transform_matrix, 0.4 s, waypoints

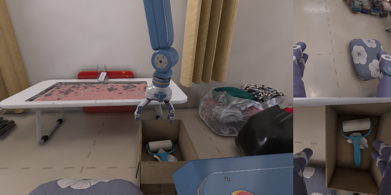R 318 -481 211, 10 -18 -98, -99 -4 -10, 113, tips 0 -66 146, 12 65 147, -12 64 148. L 523 238 418, 66 -39 -64, -29 -92 27, 126, tips 0 75 145, 12 -74 147, -12 -74 147. Camera 393 57 504, -8 -93 -36, -100 8 0
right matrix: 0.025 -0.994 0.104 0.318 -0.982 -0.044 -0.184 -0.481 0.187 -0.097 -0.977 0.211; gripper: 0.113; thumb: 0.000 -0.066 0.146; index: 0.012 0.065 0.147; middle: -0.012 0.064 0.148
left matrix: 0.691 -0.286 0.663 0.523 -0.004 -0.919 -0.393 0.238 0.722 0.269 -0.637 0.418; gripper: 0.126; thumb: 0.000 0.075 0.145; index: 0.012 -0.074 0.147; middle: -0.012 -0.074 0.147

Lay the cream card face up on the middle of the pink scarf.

right matrix: -0.015 -0.993 0.120 0.333 -1.000 0.016 0.005 -0.519 -0.006 -0.120 -0.993 0.276; gripper: 0.088; thumb: 0.000 -0.055 0.146; index: 0.012 0.047 0.147; middle: -0.012 0.049 0.147
left matrix: 0.691 -0.287 0.664 0.523 -0.004 -0.920 -0.393 0.237 0.723 0.269 -0.636 0.418
